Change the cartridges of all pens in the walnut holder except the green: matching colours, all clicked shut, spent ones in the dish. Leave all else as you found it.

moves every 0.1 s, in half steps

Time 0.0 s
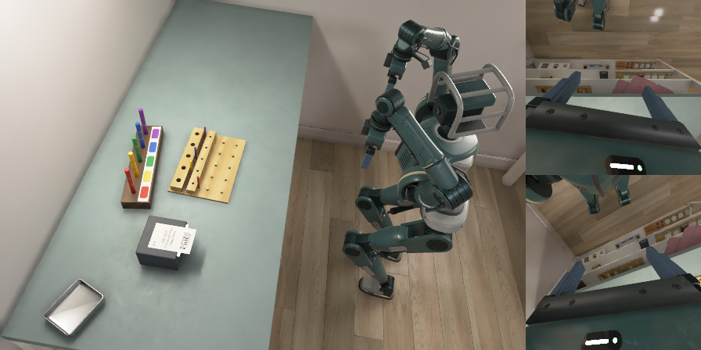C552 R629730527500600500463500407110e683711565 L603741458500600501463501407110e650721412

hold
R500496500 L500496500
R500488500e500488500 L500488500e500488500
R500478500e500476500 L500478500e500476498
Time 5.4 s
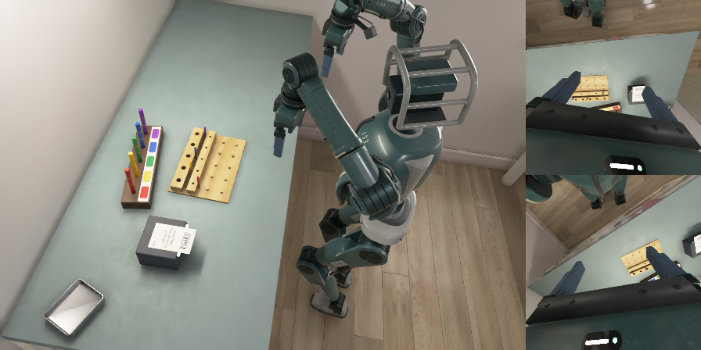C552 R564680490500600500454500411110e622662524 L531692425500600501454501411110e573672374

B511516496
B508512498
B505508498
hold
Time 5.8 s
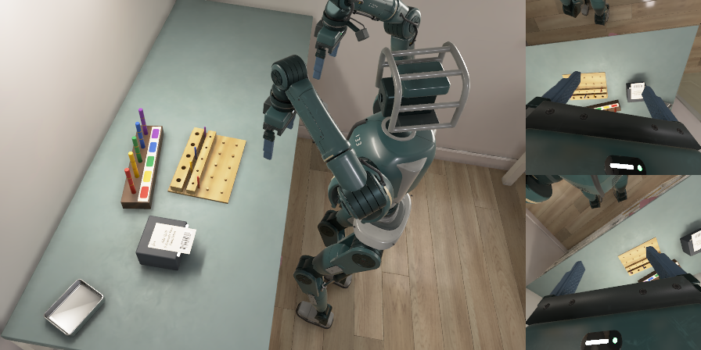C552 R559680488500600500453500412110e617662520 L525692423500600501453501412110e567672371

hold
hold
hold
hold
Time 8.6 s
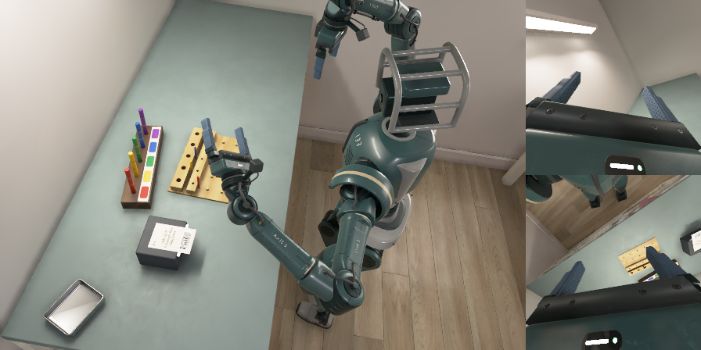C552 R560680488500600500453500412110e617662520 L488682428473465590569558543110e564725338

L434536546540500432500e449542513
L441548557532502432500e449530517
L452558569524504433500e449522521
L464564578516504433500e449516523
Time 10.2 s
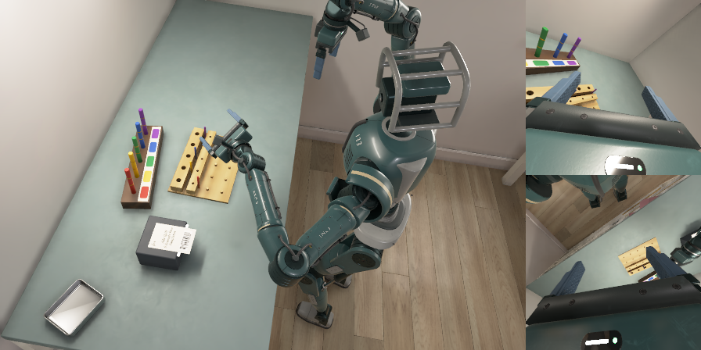C552 R560680488500600500453500412110e617662521 L483731473450521584568449553110e534728356

L504510504
hold
hold
R501502514490498503460 L500498500498500500460
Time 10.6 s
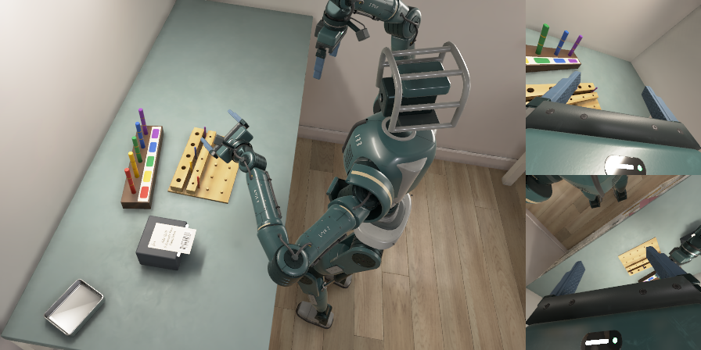C552 R560680488500600499453499412110e617662521 L483731474450522584567450554109e533727356

R504504532476496505460 L500498498496498500460
R509510558456494508460 L500498498492494500460
R514518575441494513460e545544662 L498498496488490501460
R520528583429498516460e562572681 L496498492486488503460
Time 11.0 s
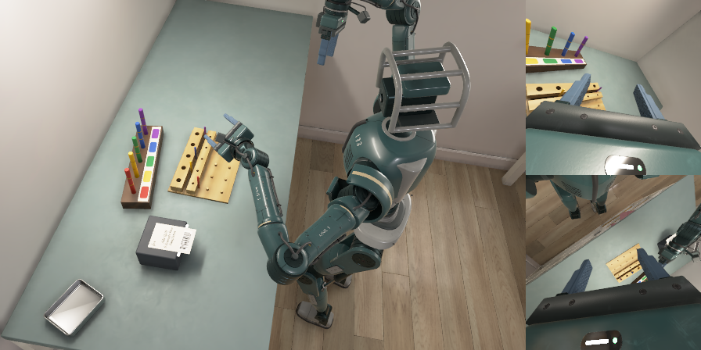C552 R562684501492593465458465416077e624666544 L483731473445527579565454561073e533726357

R524536581425506518460e579594668 L496498492486488503460
R528542573425516518460e598612647 L497498490486488501461
R531546564429524516467e606626619 L497498490486488501500
R533548558433534512500e613636592 L497500490486488501500
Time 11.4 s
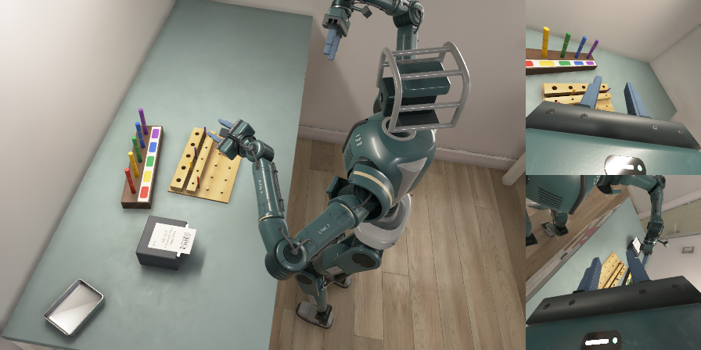C552 R568693516474561425457423453041e643689575 L482731471438534571560461570037e532724358

R531552554438542509500 L497500488484488501500
R527550551444550505500 L499498488484488501500
R521546549450556501500 L499500488486488501500
R511536548456560494500 L499502490486488501500
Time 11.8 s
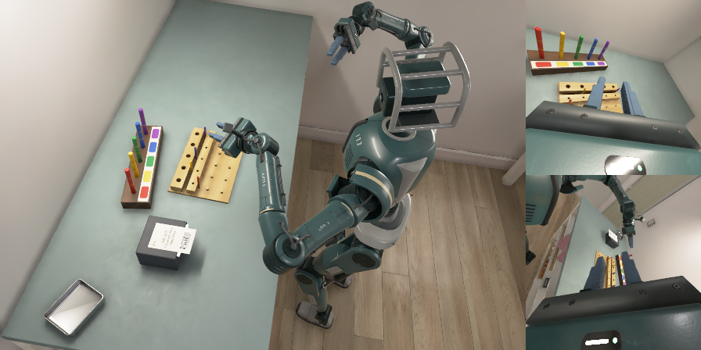C552 R573703526443528423451413504030e667719584 L482731468432541561553470579030e530721360

R499532550457562490500 L499502488486486501500
R489526557459562486500 L499502488486486501500
R481526561459562478500 L499500488486488501500
R469528562460558470500 L499500490486488501500
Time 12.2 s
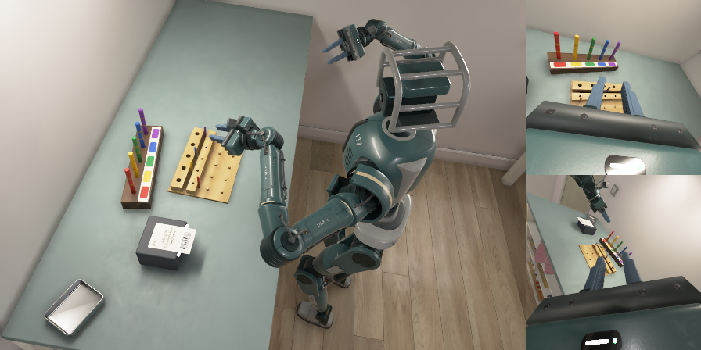C552 R570709538416517449454427551030e678739581 L482731466426546550546479586030e529718363

R457534558460556464500 L499502490486488501500
R445540553460552460500 L499504490486488501500
R432548546458550456500 L499504488486488501500
R418554534458548454500 L497502488484488501500
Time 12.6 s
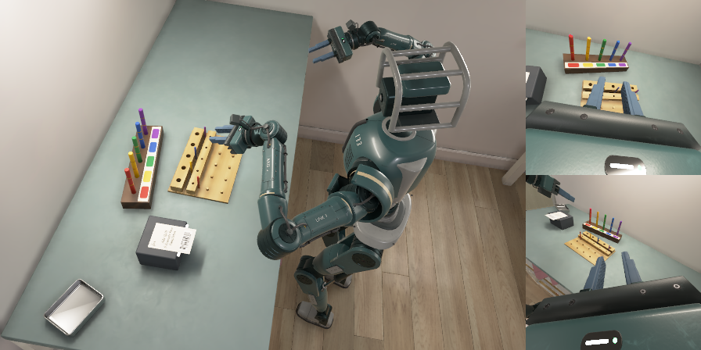C552 R558718549409532475463461584030e675733583 L482731463422550538538489592030e527715367

R409560523458544456500 L497502490484488499500
R406558507460540462500 L497504490486488499500
R410554495462536470500 L498502492488488501500
R429540490471528480500 L500500494490492501500
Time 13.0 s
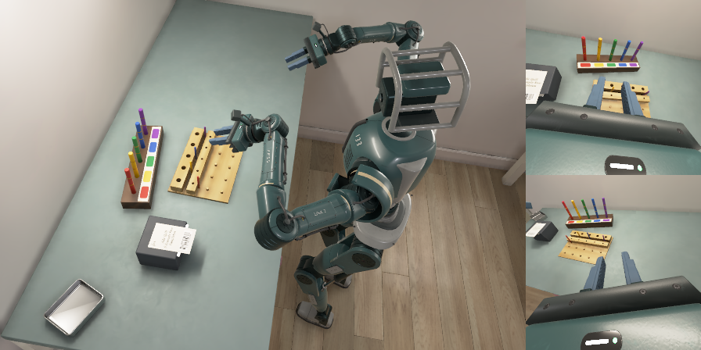C552 R539730549414549487482494598030e656716586 L481732461419553526530498595030e525711371

R455526490481518489500 L500500496494494500500
R480512495492510494500
hold
hold
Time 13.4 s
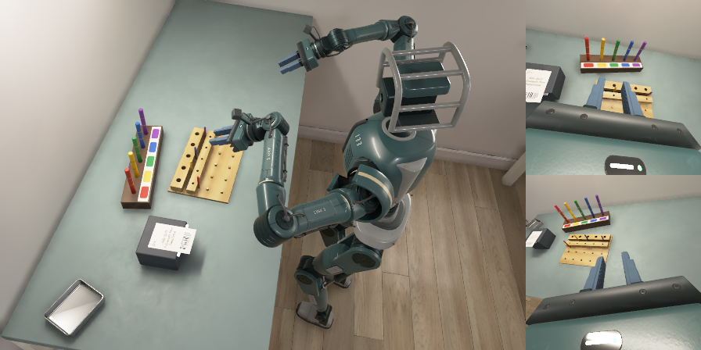C552 R535732548415552490488500599030e649711586 L481732461419553524528500596030e524710373

hold
hold
R491510488500502496540 L488508505
R483524475500504492540 L472516509500502502500
R470544456499506484540 L449534515
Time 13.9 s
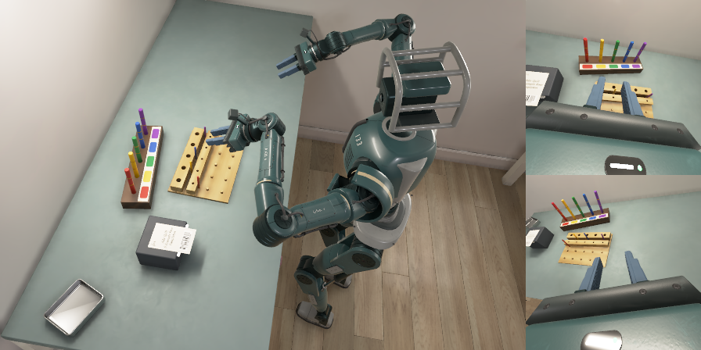C552 R533735545417555491490501600045e645709586 L477734463419553524529500596030e524711373

R461558442499508480539 L433552522500502502500e483516519
R456566432501510478500 L423562526500502502500e481514523
R456568430501512476500 L423566526500502504500
R458568432499512476500 L425566524500502504500
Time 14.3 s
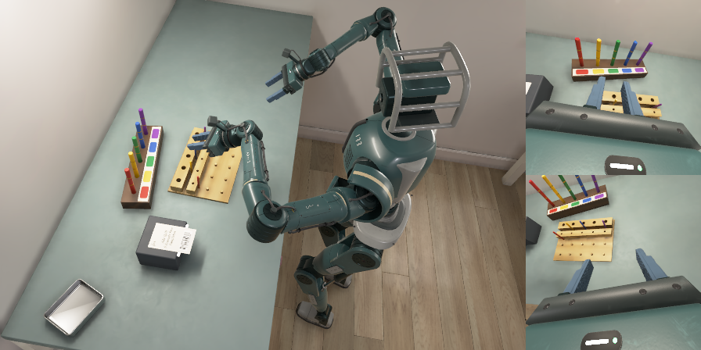C552 R523749531427568497498502600080e624701580 L462747468418551525530501595030e520715379

R456568432499510476500 L425568526500504504500
R456568432499510476500 L423566526
R456568432501510476500e396496433 L423568526502502504500
R458568432501510478500e402504429 L425566526502502504500
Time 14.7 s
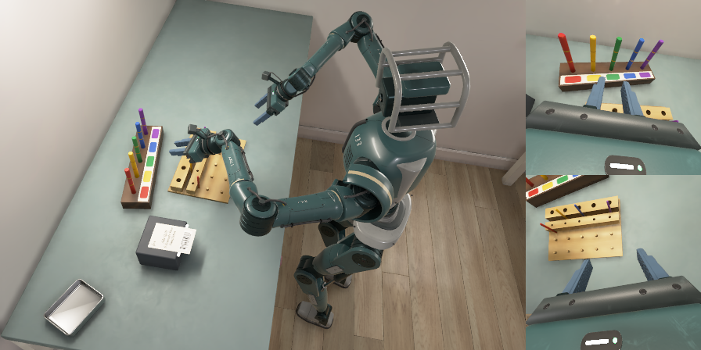C552 R514764517440580502506502600080e601699568 L446761473417549527531501595030e515721386

R458568432499510478500e406518427 L425566526
R458566432499510478500 L425564526500502504500
R458566434499510478500 L427566526500504504500
R458566432499510478500 L433560524
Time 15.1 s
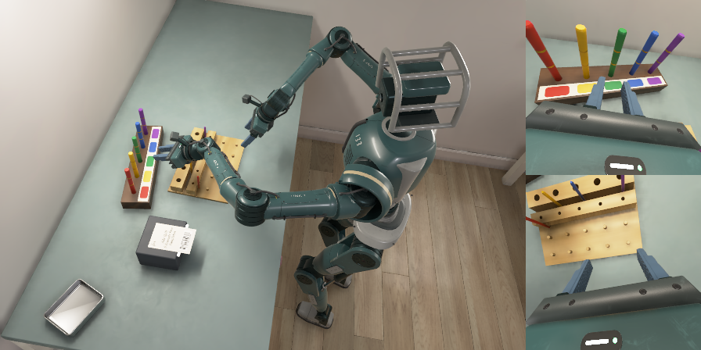C552 R505778502455589505514501599080e582705553 L430775479417548529533502594030e511728398

R461564436499510478500 L443550519500502502500
R469550450499508482500 L461532514
R480532467499506490500 L478518507
R491514484500502496500
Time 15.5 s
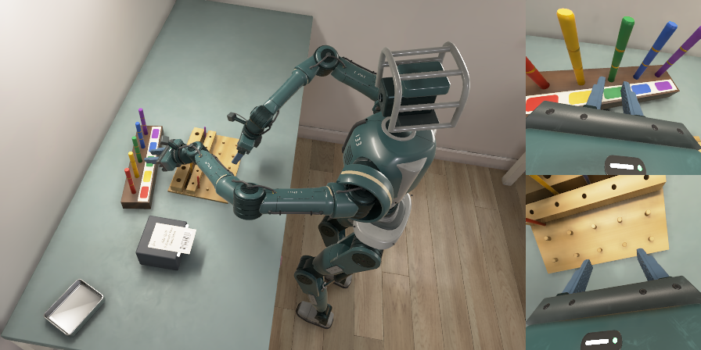C552 R499788493466594507520500598080e571714539 L423782481417547529534502594030e509734406

hold
hold
hold
R498500500
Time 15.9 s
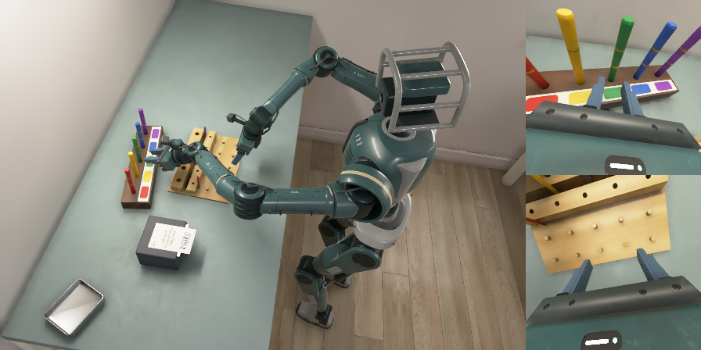C552 R499788493466594507519500598080e570715538 L423781481417547529534502594030e509734406

hold
hold
hold
R492506502 L494502502
R484514503 L484504505
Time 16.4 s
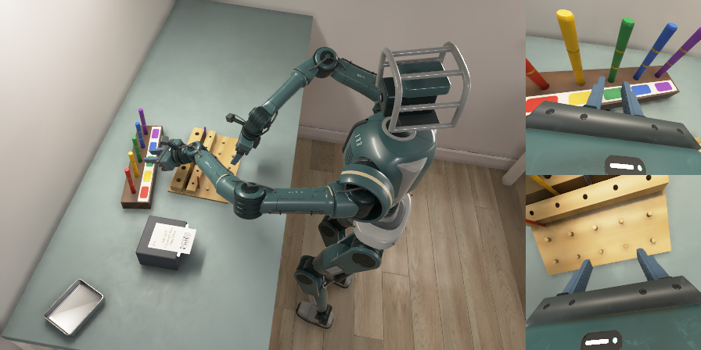C552 R498788493466594507519500598080e570715538 L422781482417547529534502594030e509734406

R474526503 L472510509
R470534506 L463514512502500500500
R478540503 L457516514
R490538501 L457512512
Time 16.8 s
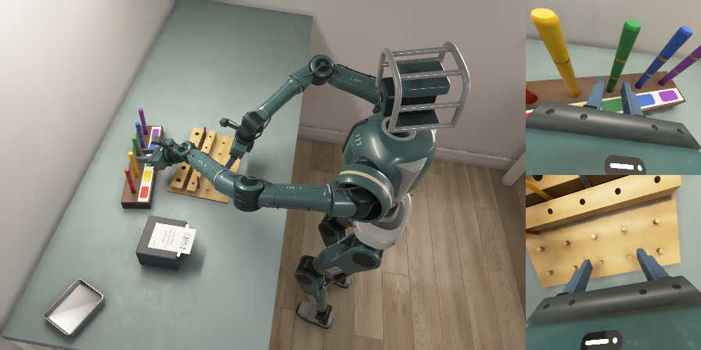C552 R493796494466594507519500598080e568721535 L414784484417547530534501594030e509737414

R498528500502500500500 L468508510
R500518502 L482504505
L492502502
R500502500
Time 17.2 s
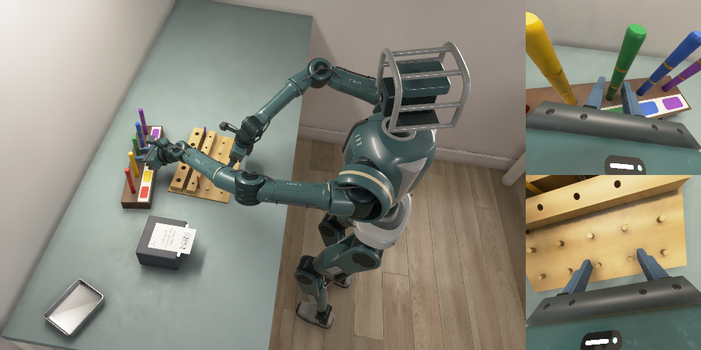C552 R493799494466594508519499598080e567724534 L410785486417547530534501594030e510739420

hold
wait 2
R500500500500500500481 L500500500500500500480
hold
hold
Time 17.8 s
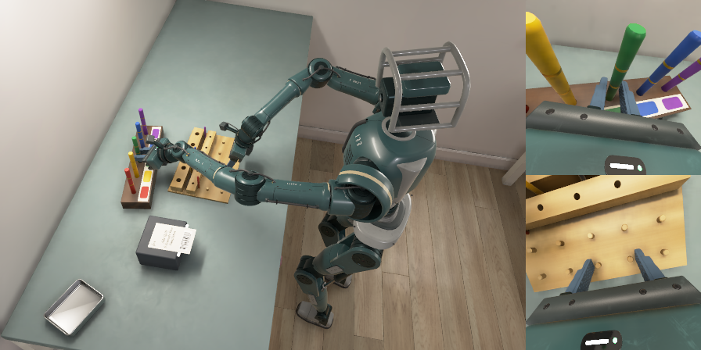C552 R493799494466594508519499598068e567724534 L410785486417547530534501594018e510739420

hold
hold
hold
R500500500500500500493
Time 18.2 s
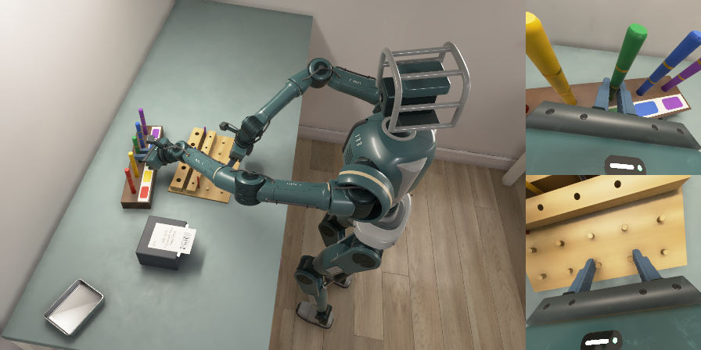C552 R493799494466594508519499598067e567724534 L410785486417547530534501594014e510739420

R500500500500500500504
hold
hold
hold
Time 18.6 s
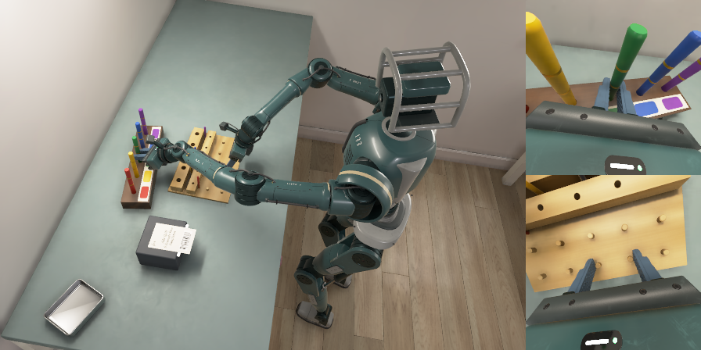C552 R493799494466594508519499598067e567724534 L410785486417547530534501594014e510739420

hold
R502500500 L502500500
R506500500 L504500498
R512500499 L510502497
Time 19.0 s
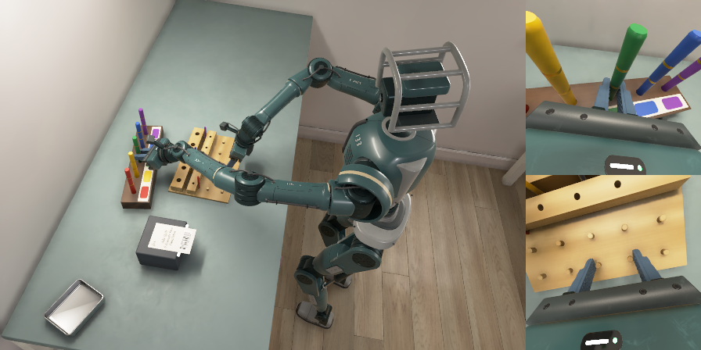C552 R493799494466594508519499598067e567724534 L410785485417547530534501594014e510739420

R518500499 L518502499
R524500499 L526502499
R528500499 L532502498
R534500498 L538502500
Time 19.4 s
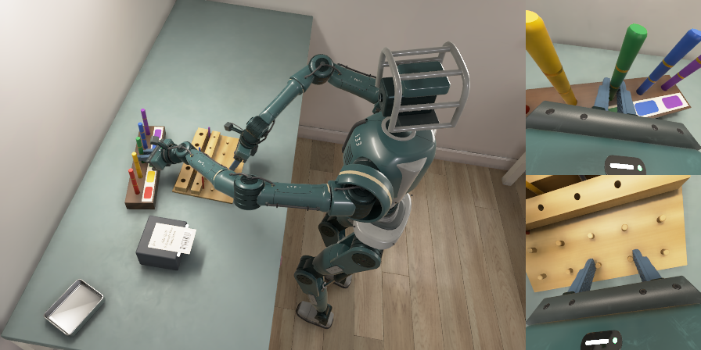C552 R497799494466594508519499598067e568721537 L414785485416546529534501594014e509738415

R536500500 L540502500e499484472
R538502500 L542502500
R540502500e511478513 L542502500
R540502500 L540502498
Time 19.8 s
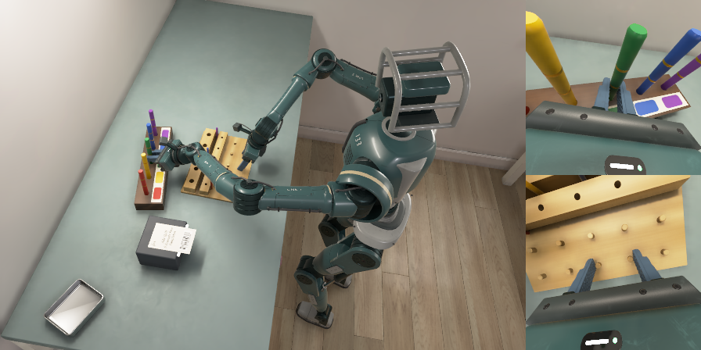C552 R505799493465593508519499598067e570717540 L421785484416546529534501594014e509736410

R540502498 L540502498
R540502498 L542502498
R540502500 L542502500
R540502500 L542502500
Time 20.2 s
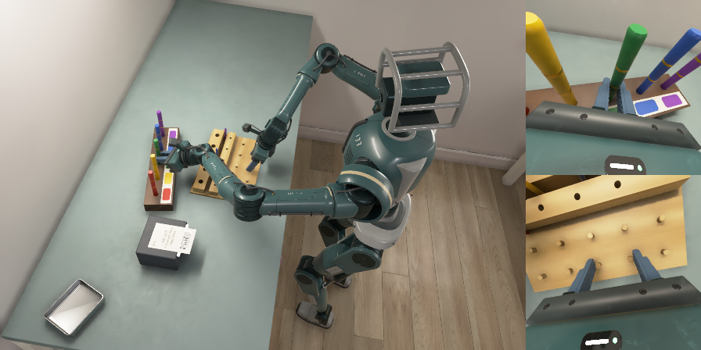C552 R513799493465594508519499598067e572714543 L429785484416546529534501594014e509735405

R540502500 L542502500
R540502498 L542502498
R540502498 L540502498
R540502498 L540502498
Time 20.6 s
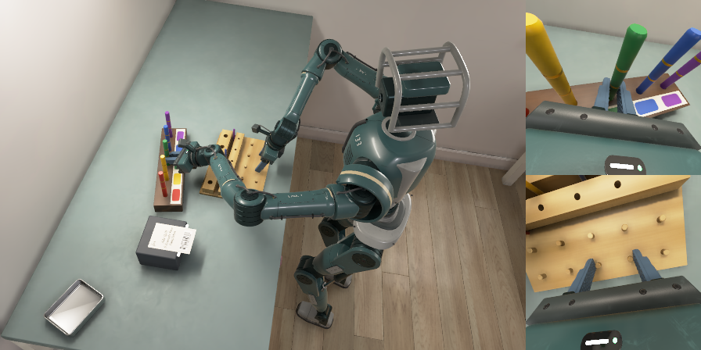C552 R521799493465594508519499598067e574712545 L437785483416546530534501594014e510735401

R538502500 L542502500
R538502500 L542502500
R538504498 L540502500
R536504498 L538502498
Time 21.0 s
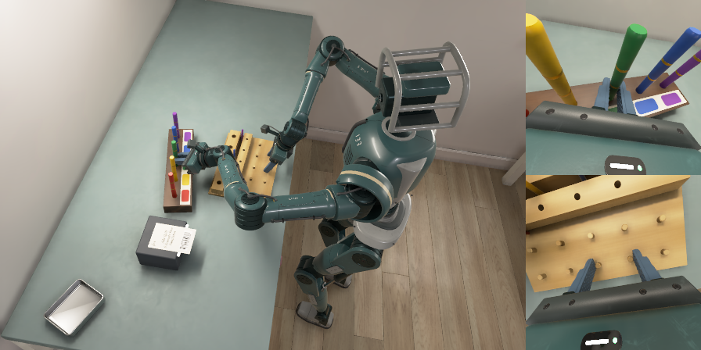C552 R529799492465593508519499598067e576710547 L444785482416546529534501594014e510735398

R532504498 L534502498
R526504501e504492502 L528502499
R522504499 L524504501
R516504499 L518504501
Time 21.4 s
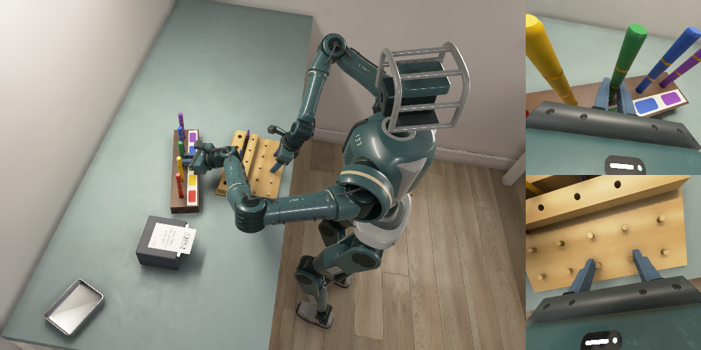C552 R535799492465593508519499598067e577708547 L449785482416546529534501594014e511735396

R510504499 L514504501
hold
hold
R504504500500500498511 L508504502500500498516
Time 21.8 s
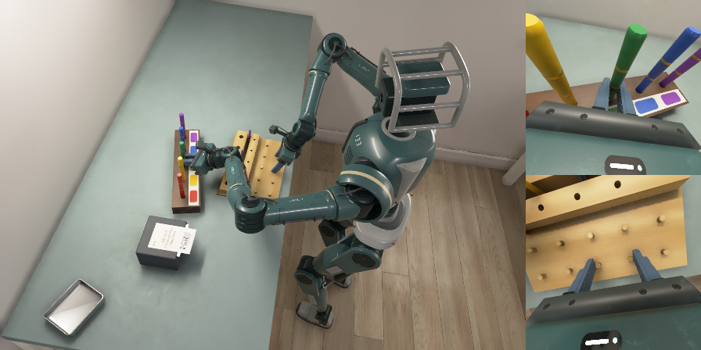C552 R535799492465593507519499598067e577708547 L450785482416545529534501594014e511735396

hold
hold
R498500498 L500498500
hold
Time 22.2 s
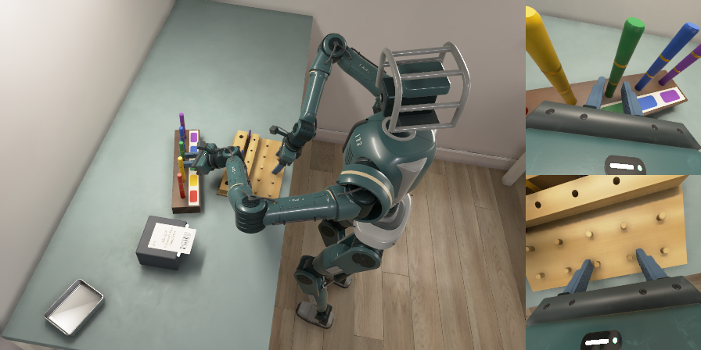C552 R536800492466594507519499598078e577708547 L451786482416546529534501594030e511735396

L504498498
L512498495
L531490488
R500498500 L547480483
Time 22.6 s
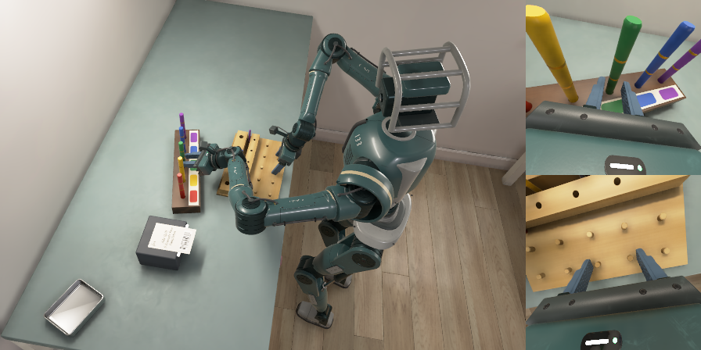C552 R536800492466594507519499598078e577708547 L454785481416546529534501594030e511734394

R500488500 L545466484
R500474500 L530452490e507472478
R500458500 L514432495e507460484
R500452500 L504418500
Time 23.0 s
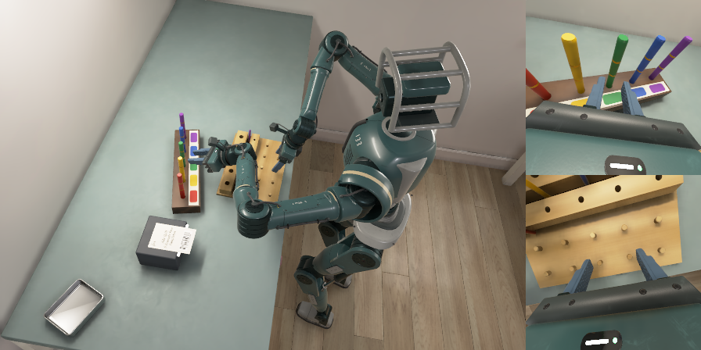C552 R536794492466594507519499598078e579705548 L461774478416546529534501594030e513729389

R500464500 L500412500
R500482500 L500416500
L498436500
L498460500
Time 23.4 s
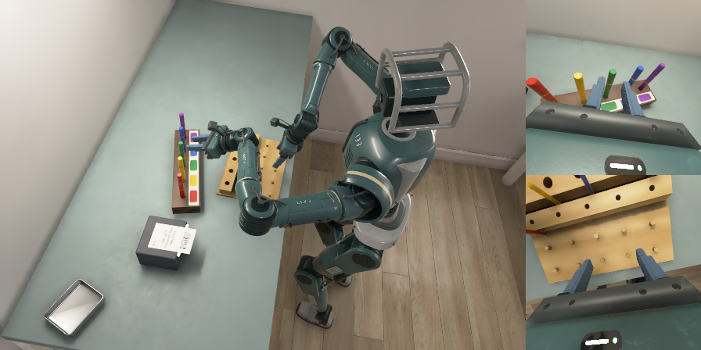C552 R536789492466594507519499598078e580703549 L461758478416546529534501594030e514722388

L498482500
L500494500
hold
hold
hold
